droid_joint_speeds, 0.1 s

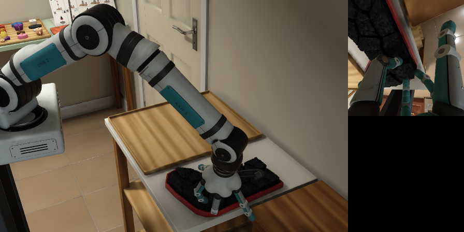R joints 37 51 83 16 57 109, 555 -305 48, 1 29 -96, -92 -37 -12, 42, tips 0 -27 147, 104 -34 137, 17 24 147, -18 25 147, -105 -34 136. Torso joints 680. Base. Camera 217 -1089 849, 23 82 -52, 96 -29 -3

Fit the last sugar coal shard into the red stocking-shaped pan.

[0.01, 0.03, -0.03, 0.00, 0.00, -0.01, 0.83, 0.000, 0.000, 0.000, 0.000, 0.000, 0.000, 0.000, 0.000, 0.000, 0.000, 0.000, 0.000, 0.000, 0.000, 0.000, 0.000, 0.000, 0.000, 0.00]
